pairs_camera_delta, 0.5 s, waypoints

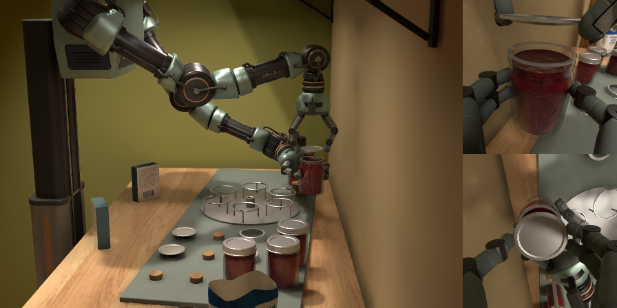R 217 -21 1643, 1 97 23, -99 -2 13, 59, tips 0 -38 146, 12 38 147, -12 38 147. L 216 54 1658, 34 33 -88, -94 8 -33, 61, tips 0 40 145, 12 -38 147, -12 -39 146. Base. Camera 587, -1 -97 -23

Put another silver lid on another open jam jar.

R: position x=+0 y=+24 z=+2 grip=-15 thumb thumb_x=+0 thumb_y=+3 thumb_z=+0 index index_x=+0 index_y=-2 index_z=+0 middle middle_x=+0 middle_y=-2 middle_z=+0 | L: position x=+0 y=+0 z=+0 rotation rx=-0.2 ry=-0.8 rz=-0.2 grip=-14 thumb thumb_x=+0 thumb_y=-37 thumb_z=-12 index index_x=+0 index_y=+30 index_z=-8 middle middle_x=+0 middle_y=+30 middle_z=-7 | base forward=+0 left=+0 turn_left=+0.0
